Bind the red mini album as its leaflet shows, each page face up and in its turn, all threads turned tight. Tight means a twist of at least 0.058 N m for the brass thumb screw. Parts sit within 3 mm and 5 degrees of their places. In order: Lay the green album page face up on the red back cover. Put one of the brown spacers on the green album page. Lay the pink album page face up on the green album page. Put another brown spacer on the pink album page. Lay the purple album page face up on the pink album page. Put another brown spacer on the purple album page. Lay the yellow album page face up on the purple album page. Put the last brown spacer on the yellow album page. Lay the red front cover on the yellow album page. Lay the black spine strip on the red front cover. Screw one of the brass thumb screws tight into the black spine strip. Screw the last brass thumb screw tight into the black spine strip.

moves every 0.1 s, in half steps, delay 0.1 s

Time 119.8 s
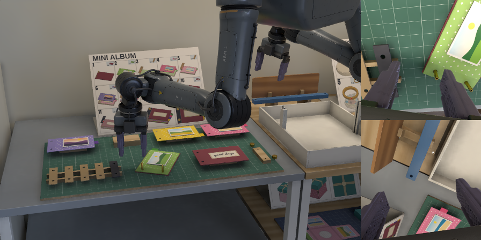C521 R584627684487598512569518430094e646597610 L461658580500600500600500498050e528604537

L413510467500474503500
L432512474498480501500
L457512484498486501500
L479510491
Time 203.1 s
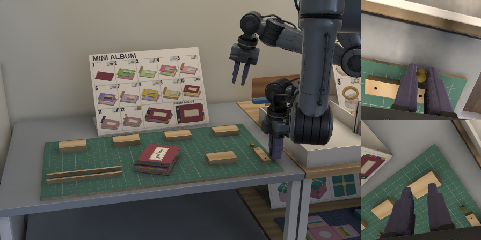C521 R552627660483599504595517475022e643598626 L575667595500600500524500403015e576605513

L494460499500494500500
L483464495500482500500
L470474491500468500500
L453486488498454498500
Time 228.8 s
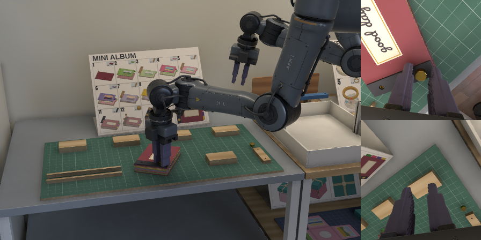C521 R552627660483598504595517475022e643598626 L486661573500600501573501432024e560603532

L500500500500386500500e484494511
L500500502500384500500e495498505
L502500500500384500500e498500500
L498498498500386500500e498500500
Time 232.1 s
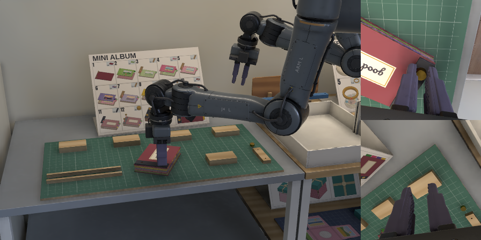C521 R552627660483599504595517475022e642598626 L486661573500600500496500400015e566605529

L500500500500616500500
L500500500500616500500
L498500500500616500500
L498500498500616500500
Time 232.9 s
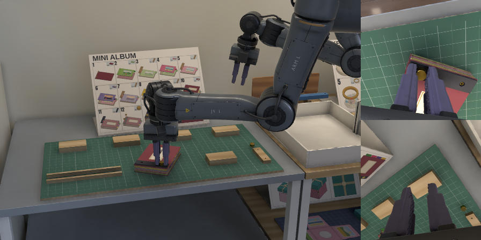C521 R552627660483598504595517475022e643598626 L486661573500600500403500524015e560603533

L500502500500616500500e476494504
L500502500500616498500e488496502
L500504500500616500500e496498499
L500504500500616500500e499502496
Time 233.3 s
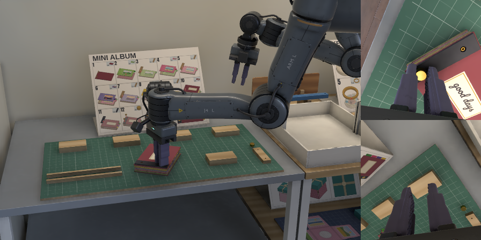C521 R552627660483598504595517475022e643598626 L486661573500600500458500591015e556602535

L500504500500616500500e499500496
L500504500500616500500e499498496
L500502500500618500500e499500496
L502502500500618500500e497498496
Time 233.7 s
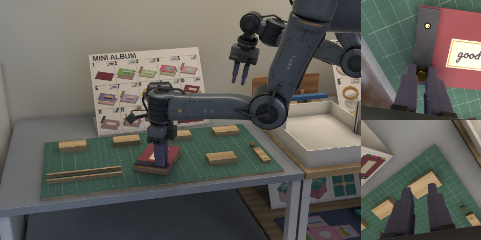C521 R552627660483598504595517475022e643598626 L486662573500600500544500590015e556602534

L500504500500608500500
L500502500500566500500
L500502500500524500500
hold
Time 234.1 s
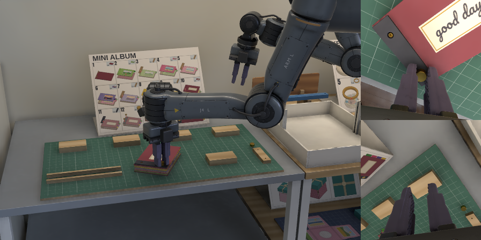C521 R552627660483598504595517475022e643598626 L486662573500600500588500547015e553601534

hold
L500502500500498498511
hold
L500502500500498500500
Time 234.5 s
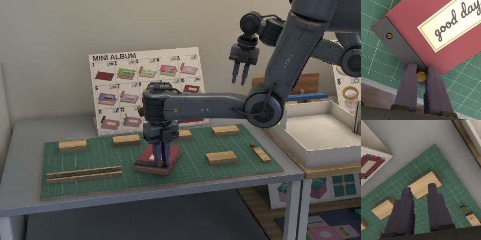C521 R552627660483599504595517475022e643598626 L486662573500600500589500546015e553601534

hold
hold
hold
Le509504503
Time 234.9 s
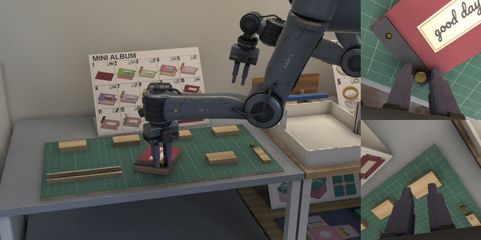C521 R552627660483599504595517475022e643598626 L486662573500600500589500546026e553601534

L500494500
L502492500
L505486505500494500500
L511484506500484500500e530504519
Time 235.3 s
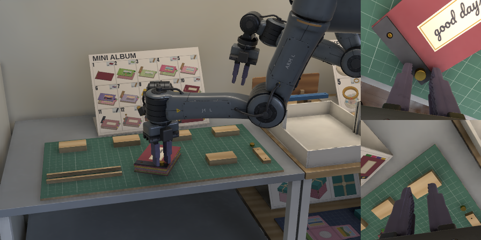C521 R552627660483598504595517475022e642598626 L486661573500600500588500547026e555602535

L525486514500470500500e541506515
L534490518500458500500
L541494525498444500500
L550498530498434500500
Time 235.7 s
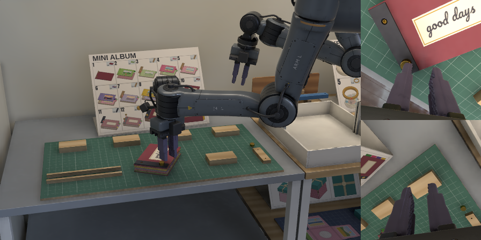C521 R552627660483599504595517475022e643598626 L492658577500600500573500569026e562603539

L559500534500424500500
L564502539500414500500
L569502542500408500500
L573500544500402502500
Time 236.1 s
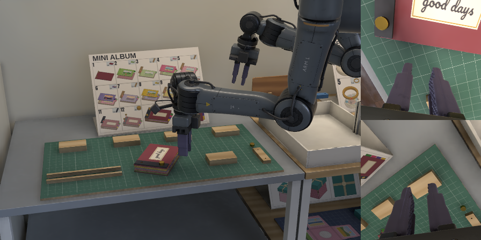C521 R552627660483599504595517475022e642598626 L505658585500600500520500598026e573605536

L577500545500398502500
L580500547500394500500
L580500548502392500500
L578500549502392500500
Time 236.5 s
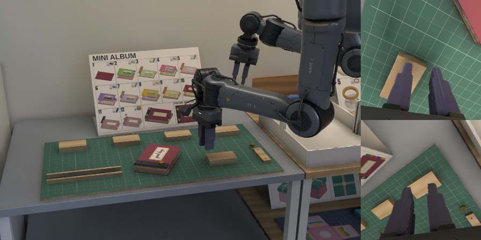C521 R552627660483599504595517475022e642598626 L523658595500600500444500583026e580606529

L580502547500394500500
L578500547500396500500
L573500546500400500500
L569500542502406500500
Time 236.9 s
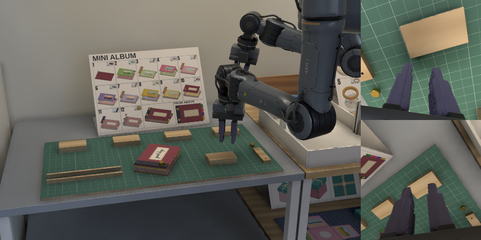C521 R552627660483599504595517475022e643598626 L540658605500600500401500516026e579606524

L564500539502414500500
L557500534500422498500
L550504531500432498500
L541508527500444500500
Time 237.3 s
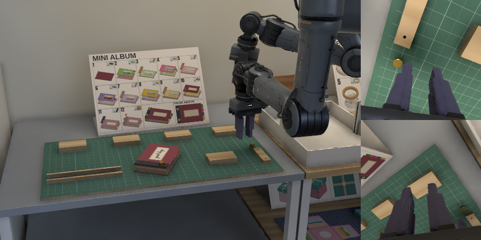C521 R552627660483599504595517475022e643598626 L554658613500600500411500454026e576606525

L532512519500456500500
L523514512502470500500
L514510508502484500500
L505506503500494500500
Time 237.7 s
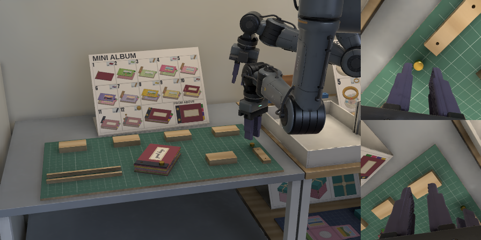C521 R552627660483599504595517475022e643598626 L561661617500600500428500430026e576606528

hold
hold
hold
L500504500
L500508500
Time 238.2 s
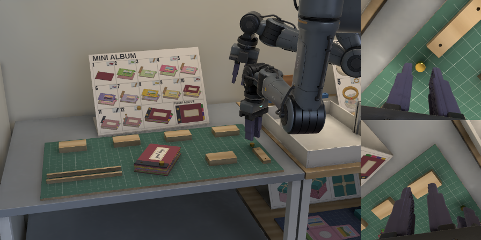C521 R552627660483599504595517475022e643598626 L561661617500600500429500429026e576606529

L500512500
L500514502
L500516502
L500518500
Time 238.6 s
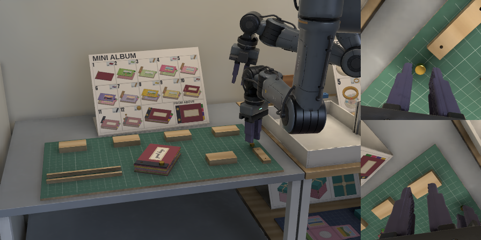C521 R552627660483599504595517475022e643598626 L561664618500600500429500429026e576606529

L500518498
L500514500
L500510502
L500508502500500500484
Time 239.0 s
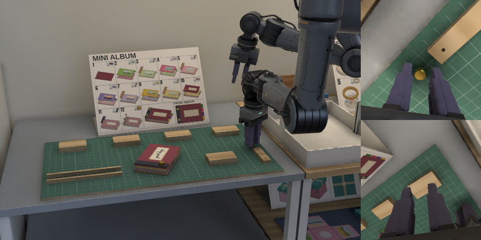C521 R552627660483599504595517475022e643598626 L561667618500600500429500429026e577606529

L500504500
hold
hold
hold
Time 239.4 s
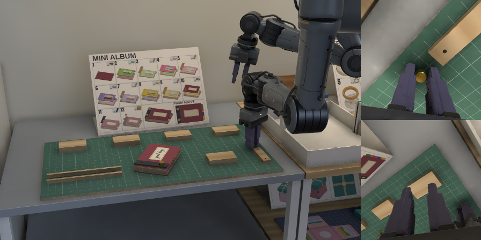C521 R552627660483599504595517475022e643598626 L561668618500600500429500429016e578606530

hold
L500500500500500500495
L500500500500500500504
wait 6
L500490500
L500478500
L500466500500498500500
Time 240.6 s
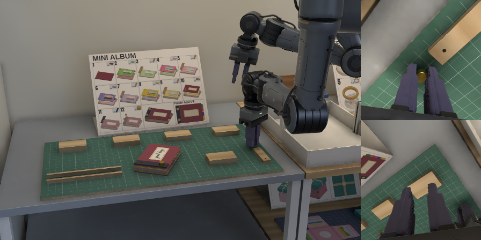C521 R552627660483599504595517475022e643598626 L561667618500600500429500429015e577606530

L498460498500494500500
L489464494500486500500
L478474490500476500500
L469486487500462500500
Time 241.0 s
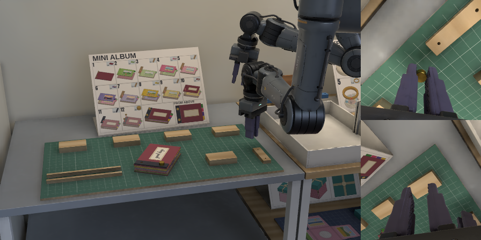C521 R552627660483599504595517475022e643598626 L559659617500600500435500424015e575606528

L462496482498450500500
L453500478500440500500
L447500475500432500500
L440500472500424500500
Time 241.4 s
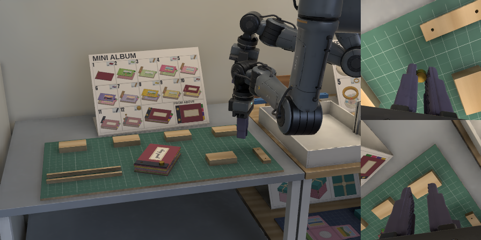C521 R552627660483598504595517475022e643598626 L550658613500600500471500404015e573606527

L433500469500416500500
L429500468498408500500
L425500467498402500500
L421500466500400502500
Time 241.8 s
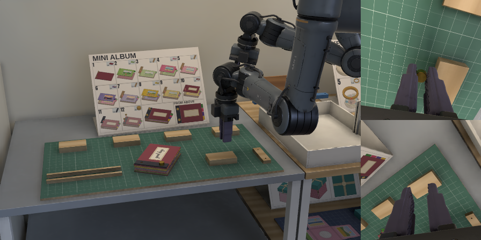C521 R552627660483598504595517475022e643598626 L535658606500600500537500407015e570605527

L420500462500398502500
L418500462498394500500
L416500462498392500500
L416498462500394502500
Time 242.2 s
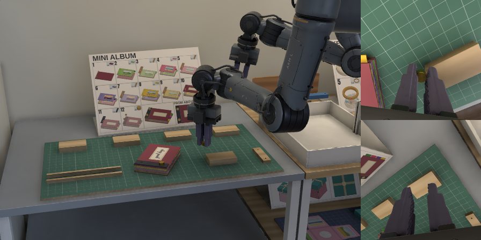C521 R552627660483598504595517475022e643598626 L517658598500600500593500463015e565605529

L418500462500396500500
L420500464498396500500e470490524
L421498466498398500500e473490521
L425500465500404502500e474490523
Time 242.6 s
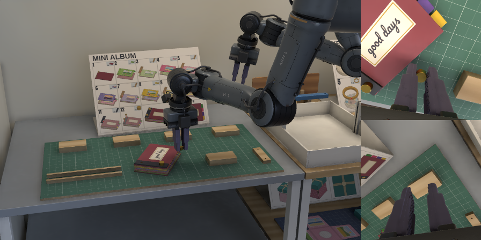C521 R552627660483598504595517475022e643598626 L499658590500600500591500542015e558602534

L429500466500408502500e476490525
L436498471498414500500e472486527
L440500472498422500500e474484525
L447500475500432502500e476484527
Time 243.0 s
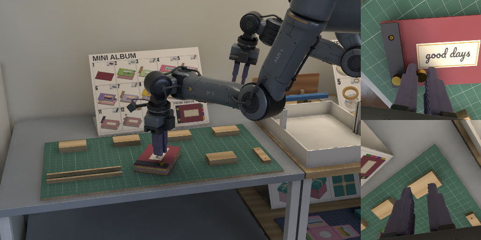C521 R552627660483598504595517475022e643598626 L483658583500600500544500590015e552600539

L453502478500440502500e475484529
L462504482500450500500e477482529
L469504487500462500500e482484526
L480504491498476500500
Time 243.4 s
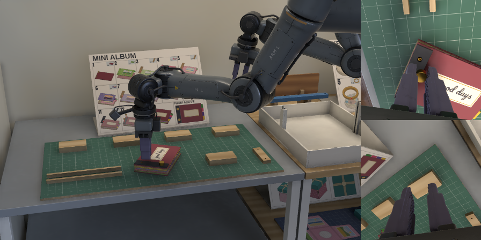C521 R552627660483598504595517475022e643598626 L473659578500600500502500600015e547596546

L491506496498486500500
L495504497
hold
hold
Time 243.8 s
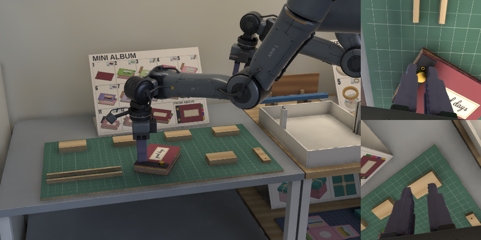C521 R552627660483599504595517475022e643598626 L471660577500600500492500600015e545594549

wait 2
L498500500
L496500503
L497502505
L498506502
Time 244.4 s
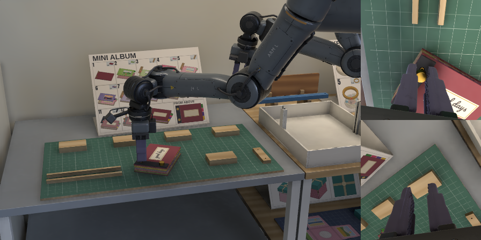C521 R552627660483598504595517475022e642598626 L471660577500600500493500600015e545594549

L498508500
L500508500
L500508500
L500508500
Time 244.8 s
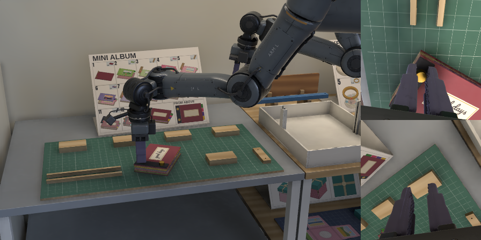C521 R552627660483598504595517475022e642598626 L471661578500600500493500600015e545594551

Le505504495
hold
hold
hold
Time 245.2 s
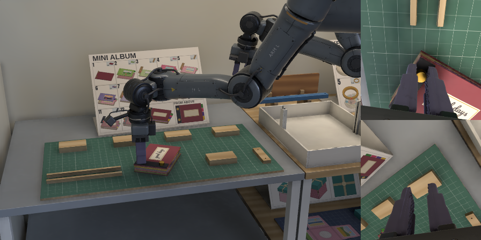C521 R552627660483599504595517475022e643598626 L471662578500600500493500600015e546594550

L500502500500548500500
L500502500500598500500
L500502500500614500500
L502502500500618500500
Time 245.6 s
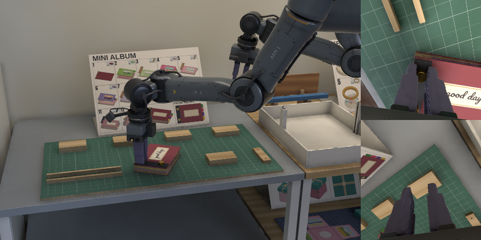C521 R552627660483599504595517475022e643598626 L470662578500600500538500592015e547596547

L502502500500618500500
L502502498500618500500
L502502498500618500500
L502502498500618500500
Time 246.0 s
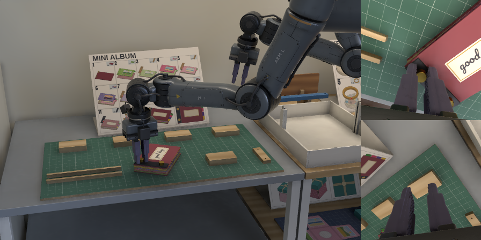C521 R552627660483599504595517475022e642598626 L470662578500600500596500528015e550599541

L502502498500618500500
L502502498500616500500
L502502498500618500500
L502502498498618500500
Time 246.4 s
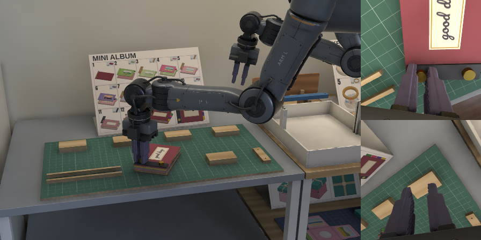C521 R552627660483598504595517475022e642598626 L470662578500600501582500443015e551600538

L500502498498616500500
L500502498500618500500
L500502498500618500500
L500502498498618500500e478492492
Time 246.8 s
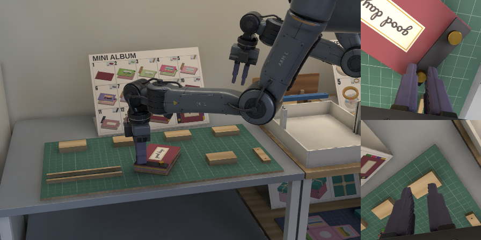C521 R552627660483598504595517475022e643598626 L471662578500600501508501400015e551600536

L500502498498618500500
L500502498500618500500
L500502498500616500500
L500502498498618500500
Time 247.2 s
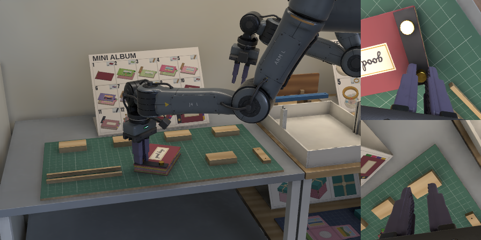C521 R552627660483598504595517475022e643598626 L471662578500600501427500432015e546598535

L500502498498618500500
L500502498498618500500
L500502498500618500500
L500502498500618500500
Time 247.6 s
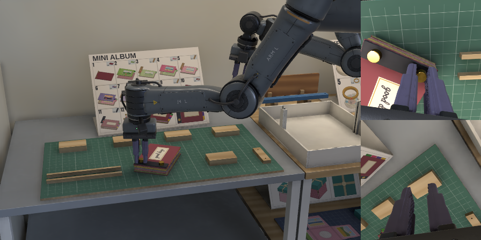C521 R552627660483598504595517475022e643598626 L471662578500600500401500513015e538595533

L500502498498618500500
L500502498498616500500
L500502498500618500500
L500502498500618500500
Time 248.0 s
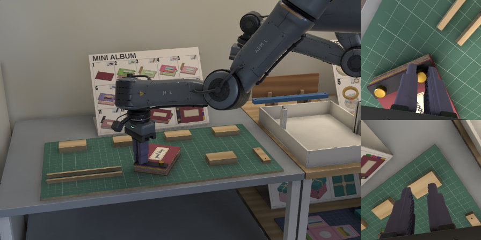C521 R552627660483598504595517475022e643598626 L470662578500600500448500585015e528589528

L502502498500618500500
L502502498500618500500
L502502498500616500500
L500502498500608500510e482484489
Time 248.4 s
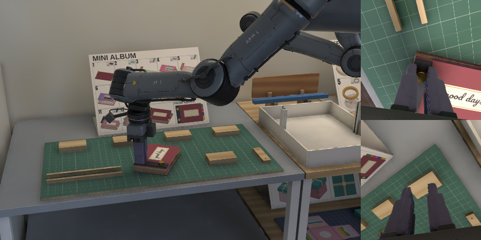C521 R552627660483598504595517475022e643598626 L471662578500600500534500594015e521583524

L500502498500566500509
L502502498500522500500
hold
L500500500500492500500
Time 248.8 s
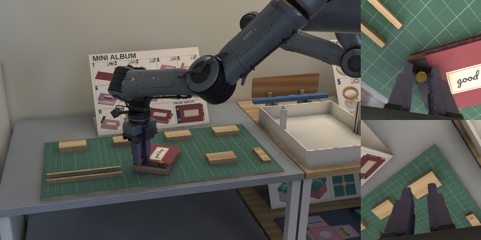C521 R552627660483599504595517475022e642598626 L471662578500600500569500572024e518581522

L498500500500450500500
L500500500500406500500
L502500500500388500500
L500498502498386500500e528524517
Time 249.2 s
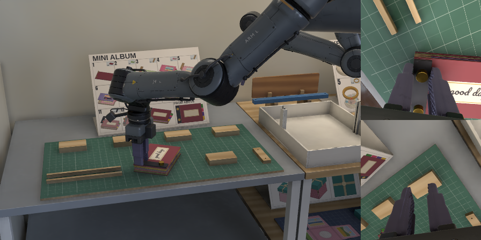C521 R552627660483599504595517475022e642598626 L471662577500600500527500596024e520583523

L498498502498384500500
L500500502500384500500
L500498500500384502500e540530521
L500498500500384502500e565542533
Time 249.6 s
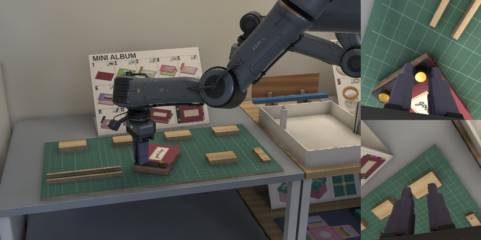C521 R552627660483598504595517475022e643598626 L470662578500600500443500582024e526587527

L502500500500384500500
L504502497498384498500
L498500498498384500500
L500500500500386502500
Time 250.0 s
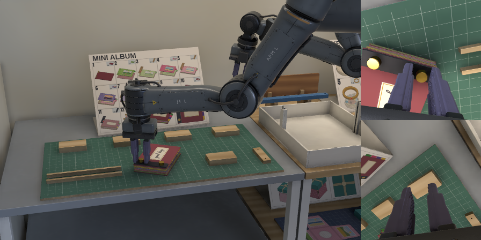C521 R552627660483599504595517475022e643598626 L471662577501600500400501506024e538595533

L502500502500386502500
L500500500498386500500
L498500500498384500500
L498500502500384502500
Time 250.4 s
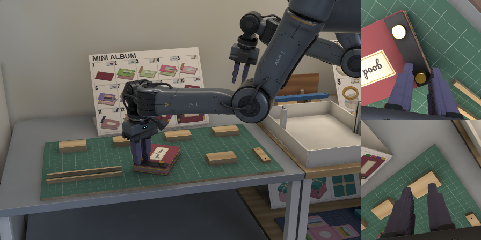C521 R552627660483599504595517475022e643598626 L471662578501600500432500427024e546598535

L500500500500386502500
L500500500500386500500
L500500500500384500500
L500500500498386500500
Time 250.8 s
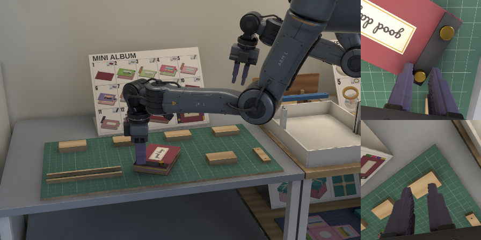C521 R552627660483599504595517475022e643598626 L470662578501600500514500401024e550600536

L500500500498386500500
L500500500500384502500
L500500500500384502500
L500500500500386500500
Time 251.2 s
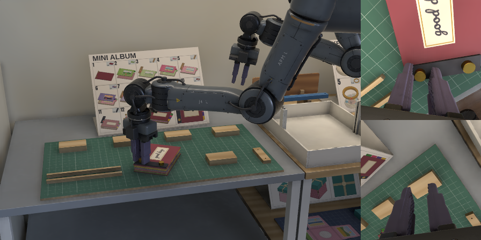C521 R552627660483598504595517475022e643598626 L471662578500600501586500449024e551600537

L498498500498386500500
L500500500498384500500
L500500500500384500500e491492518
L500500500500386500500
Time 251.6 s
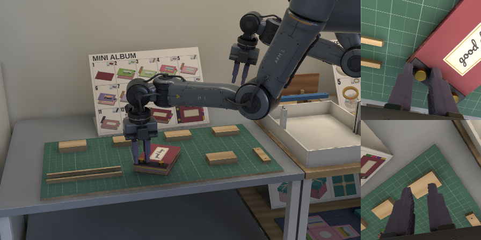C521 R552627660483598504595517475022e643598626 L471662578500600500594500535024e550599541

L500500500500384500500
L500500502500392500500
L500500500498434498500
L500500500
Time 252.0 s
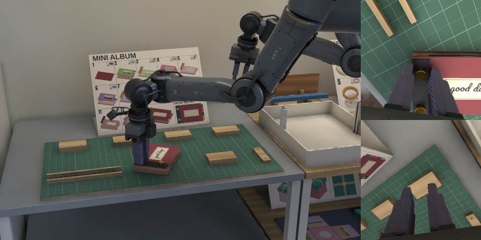C521 R552627660483598504595517475022e643598626 L471662578500600501539499592024e548596547

hold
hold
hold
L498500500500500500486
hold
